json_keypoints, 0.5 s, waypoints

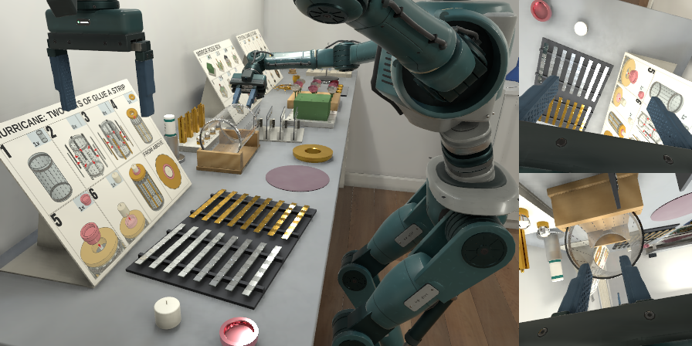R 549 -252 131, 1 87 -50, -100 0 -1, 35. L 521 497 317, 0 1 -100, 100 -1 0, 110. Base. Camera 183 996 459, 22 -89 -40, -97 -24 0
{"right": {"points": [548.2, -356.3, 191.1, 577.0, -252.3, 131.8, 521.6, -252.1, 131.2]}, "left": {"points": [520.9, 496.5, 436.8, 586.0, 496.9, 316.8, 456.0, 497.6, 316.8]}, "base": [0.0, 0.0, 0.000]}

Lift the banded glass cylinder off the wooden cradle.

{"right": {"points": [548.0, -295.0, 146.4, 575.9, -190.8, 86.9, 520.6, -191.2, 86.1]}, "left": {"points": [521.0, 496.5, 436.8, 586.0, 496.9, 316.8, 456.0, 497.6, 316.8]}, "base": [-0.6, 0.1, 0.000]}
